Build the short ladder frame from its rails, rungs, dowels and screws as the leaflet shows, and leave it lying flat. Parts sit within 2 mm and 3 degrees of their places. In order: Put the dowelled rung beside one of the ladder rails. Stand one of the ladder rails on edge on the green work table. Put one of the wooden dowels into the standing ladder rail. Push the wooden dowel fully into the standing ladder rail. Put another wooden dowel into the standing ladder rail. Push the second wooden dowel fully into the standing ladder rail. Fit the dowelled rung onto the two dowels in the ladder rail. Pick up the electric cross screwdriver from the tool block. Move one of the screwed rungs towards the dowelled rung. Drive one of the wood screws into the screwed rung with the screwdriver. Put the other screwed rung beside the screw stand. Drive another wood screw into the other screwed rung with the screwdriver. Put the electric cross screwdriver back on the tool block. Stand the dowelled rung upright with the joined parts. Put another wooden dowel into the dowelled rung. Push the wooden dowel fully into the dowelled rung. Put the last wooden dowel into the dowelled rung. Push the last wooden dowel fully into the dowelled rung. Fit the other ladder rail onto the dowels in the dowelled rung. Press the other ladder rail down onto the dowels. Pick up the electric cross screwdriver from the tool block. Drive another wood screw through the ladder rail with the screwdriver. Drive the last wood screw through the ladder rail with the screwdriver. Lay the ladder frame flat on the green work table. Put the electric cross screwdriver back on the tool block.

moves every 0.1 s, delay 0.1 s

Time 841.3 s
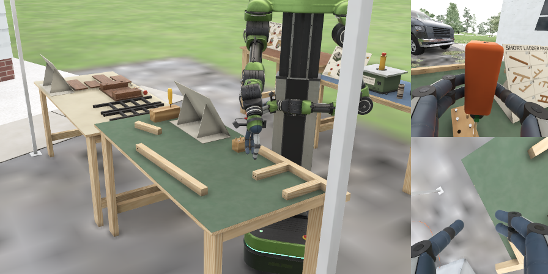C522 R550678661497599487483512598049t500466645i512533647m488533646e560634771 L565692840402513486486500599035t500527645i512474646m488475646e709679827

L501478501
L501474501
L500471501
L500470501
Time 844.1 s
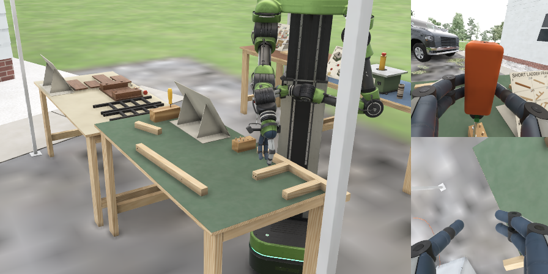C522 R561677651497599487481512597049t500466645i512533647m488533646e568635761 L574666828402506482482500598035t500527645i512474646m488475646e717679818

hold
hold
hold
hold
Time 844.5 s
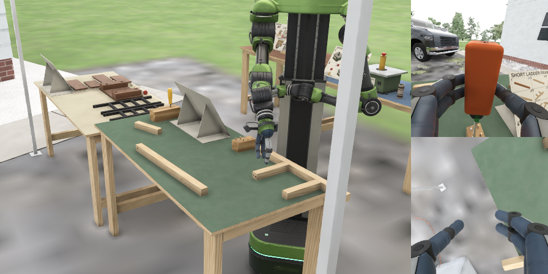C522 R561678650497599487481512597049t500466645i512533647m488533646e568634761 L575666827402506481481499598035t500527645i512474646m488475646e717679819

hold
hold
hold
hold
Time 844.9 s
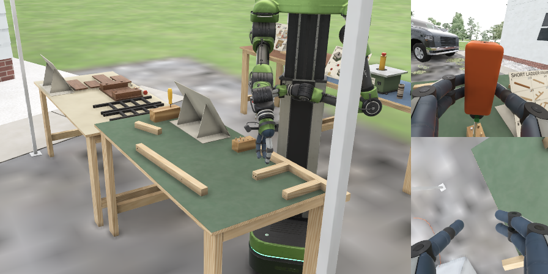C522 R561677651498599487481512597049t500466645i512533647m488533646e568634761 L574666828402506482482499598035t500527645i512474646m488475646e717679819

L506503499493502499500
R502500502500499501500t500504500i500496500m500496500 L513508499486505499500
R506503507501492504500t500505500i500495500m500490500 L521515498476508497500
R511508513503483508500t500505500i500495500m500495500 L526520498470510496500
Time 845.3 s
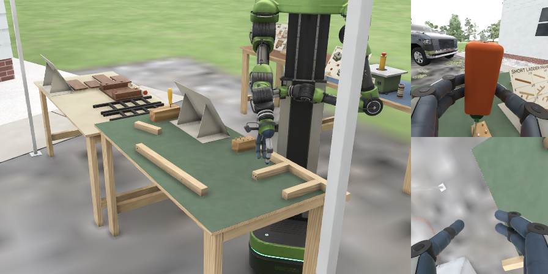C522 R561678651496599487479512597043t500469646i512530647m488529646e568635761 L578669827401505486486513598035t500527645i512474646m488475646e720678821

R516513518505472513500t500505500i500495500m500495500 L532525496466512495500
R520517522505464516500t500505500i500495500m500497500 L537530494466513493500
R521518522504458518500t500501500i500499500m500499500 L542534492467513491500
R519519521503456518500t500505499i500497500m500496500 L546538490467512489500
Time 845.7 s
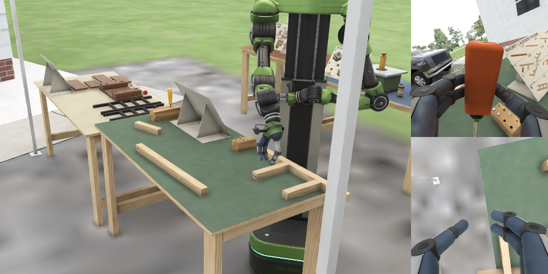C522 R567683658483598488442500582033t500474645i512525647m488524646e572641764 L590678825401510498503551586035t500527645i512474646m488475646e729673828

R518517519502455517500t500502500i500499500m500499500 L549541488469511488500
R516515517501455517500t500505499i500496499m500497499 L550542486472510486500
R515514516499455516500t500499500i500499500m500501500 L551542484475507485500
R514514515498455516500m500501500 L551541483476505484500
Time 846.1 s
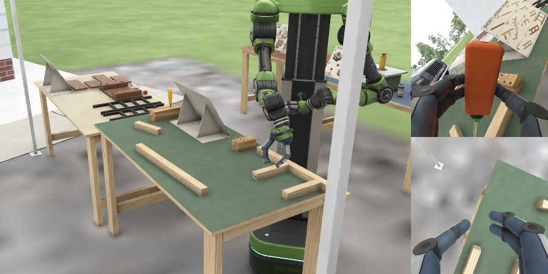C522 R573689663472593477410483541028t500478645i512523646m488522646e575648769 L608693821403526504523575562035t500527645i512474646m488475646e737666842

R514514514497455515500m500501501 L551540482478504484500
R514513513496454514500 L551539481479503483500
R514513514495454514500 L551538480479501482500
R513513514494454514500 L552538479479501481500
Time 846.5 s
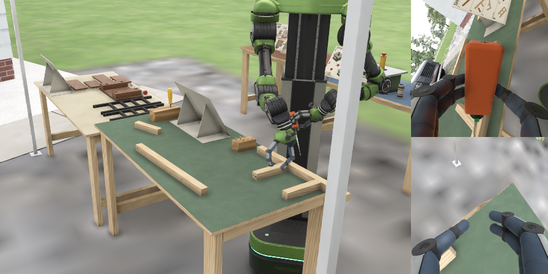C522 R578694667474586457406467490030t500476645i512523646m488523647e576655775 L626708815411545500541582540035t500527645i512474646m488475646e738658857

R513514515494455514500 L552537477478501481500
R513514516494455513500 L553536476477502480500
R513515518494454513500 L552534474476504479500
R512516519493454513500 L551533472474506478500
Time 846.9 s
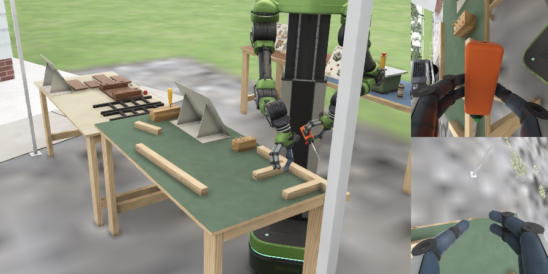C522 R582699672489579440431451447030t500476645i512523646m488523647e577661782 L644721807423563489561578517035t500527645i512474646m488475646e733652873

R510517519493454513500 L548531469474510477500
R509518520493455514500 L545529468474514477500
R508519520493455514500 L541526467476517476500
R508521520493455514500 L536523466478519476500
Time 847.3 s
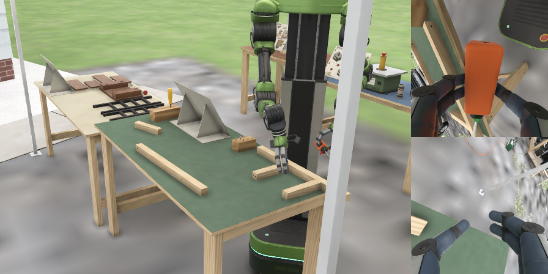C522 R586705679512574433476437426030t500476645i512523646m488523647e576666788 L660732796439577479579559486035t500527645i512474646m488475646e718652883

R507522519493455515500 L532519465480521475500
R507523517492455515500 L530517462482523475500
R506525516493455516500 L528515461484524474500
R506526515493455516500 L527512458486524473500
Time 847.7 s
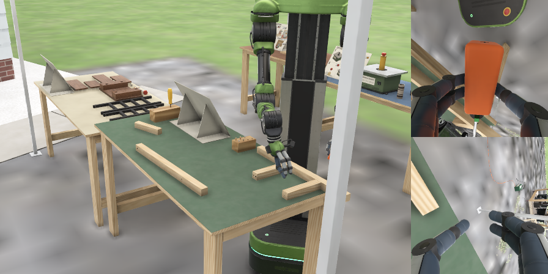C522 R589713685535572440527431433030t500476645i512523646m488523647e576669792 L672739784458587476584528454035t500527645i512474646m488475646e706657883

R505526515493455517500 L527509457488524472500
R506527514493455517500 L527506454490524472500
R505526512494456518500 L528503452492523471500
R505526510494457518500 L527500451493522471500
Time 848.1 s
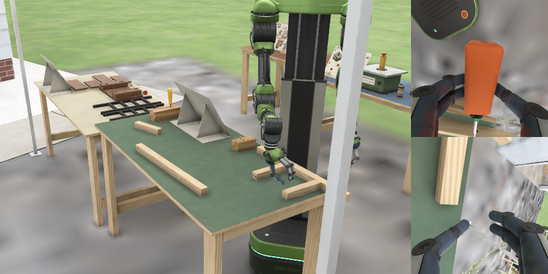C522 R591723689548576456569436465030t500476645i512523646m488523647e577670794 L682742769481595475571496430035t500527645i512474646m488474646e697665876

R504522509495463516500 L525497456494519474500
R503518507496470513500 L520496464495515479500
R501510505498482508500 L512496478497509487500
R500504503 L506497490
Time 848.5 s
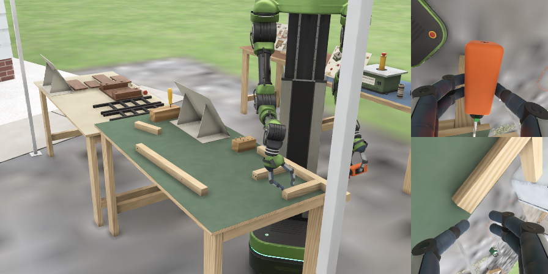C522 R592730692550582472585448499030t500476645i512523646m488523647e578670794 L690742756502596473552476418035t500527645i512474646m488474646e693671869

R500500502499498501500
L500498500
R500499501
hold
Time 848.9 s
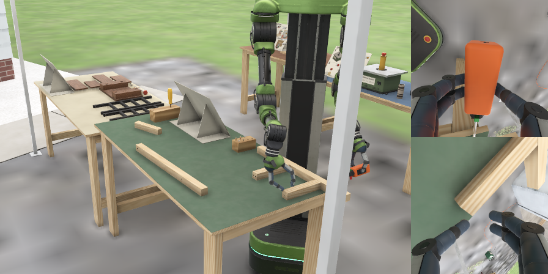C522 R592730692549582472586449501030t500476645i512523646m488523647e578671794 L691742755503596472551475418035t500527645i512474646m488474646e692671868

hold
L499499500
R499499500
hold
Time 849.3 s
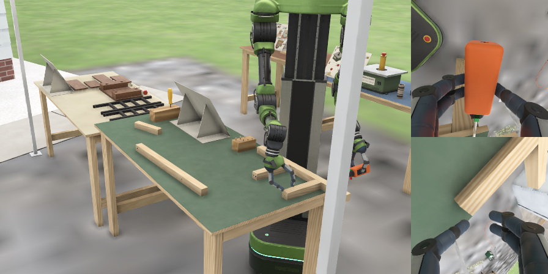C522 R592730692549582472586449501030t500476645i512523646m488523647e578671794 L690742755503596472551475418035t500527645i512474646m488474646e692671868

hold
hold
R501506502 L496499501499500501500
R502512503 L494500500
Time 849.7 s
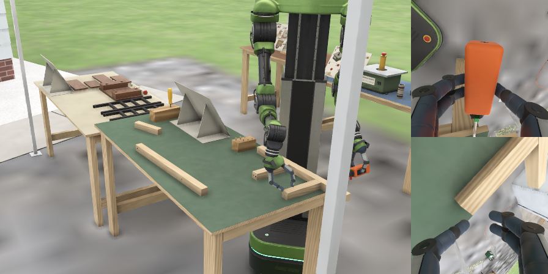C522 R592731692549582472586449501030t500476645i512523646m488523647e578670794 L690742755503596472551474418035t500527645i512474646m488474646e693671868

R503518504 L492502500498499502500
R502517504 L492502500498499502500
R501512503
L497499501
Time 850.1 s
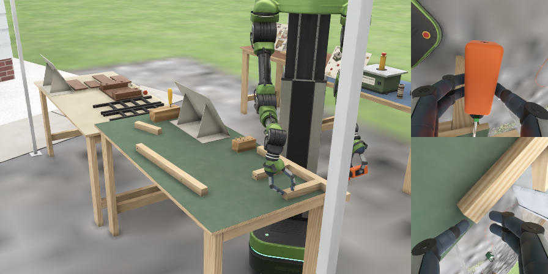C522 R593737693549582472586449501030t500476645i512523646m488523647e578671794 L687743755501595470552474419035t500527645i512474646m488474646e695671867

L499498501500500501500
hold
hold
hold
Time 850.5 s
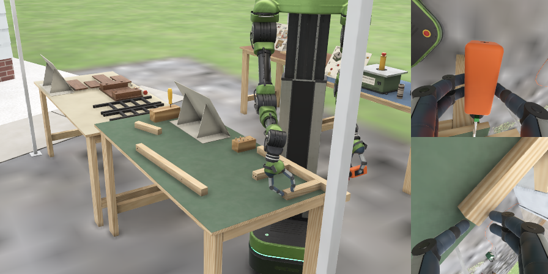C522 R593737693549582472586449501030t500476645i512523646m488523647e578671794 L687743755500595470553474419035t500527645i512474646m488474646e695671867

L498499501
L497499500
L496499499
L496499498
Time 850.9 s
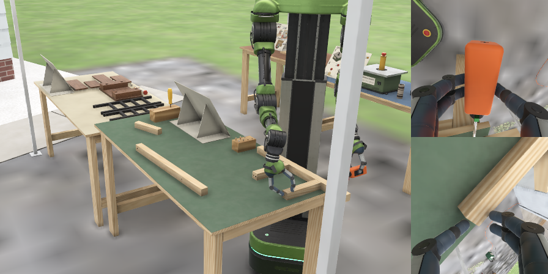C522 R593737693549582472586449501030t500476645i512523646m488523647e578671794 L687743754500595470553475419035t500527645i512474646m488474646e696671867

L495499498
L495499498
L495498499
L496498499
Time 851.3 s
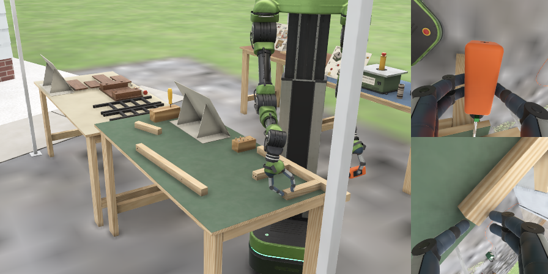C522 R593737693549582472586449501030t500476645i512523646m488523647e578671794 L685743753500595470553474419035t500527645i512474646m488474646e697672865

hold
L498499500
hold
hold
hold
